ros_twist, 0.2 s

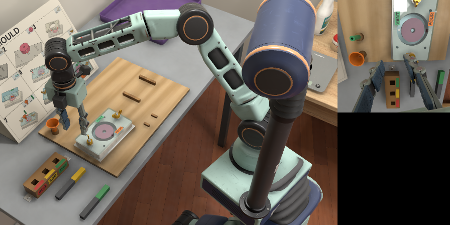R 447 356 111, 0 0 -100, -89 -45 0, 48. Base. Camera -338 754 1124, 46 -47 -75, -71 -71 1

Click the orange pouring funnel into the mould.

twist: {linear: {x: 0.259, y: 0.066, z: -0.030}, angular: {x: -0.01, y: 0.00, z: 0.12}}
gripper: {position: 0.054}
cmd_vel: {linear: {x: 0.000, y: 0.000}, angular: {z: 0.00}}
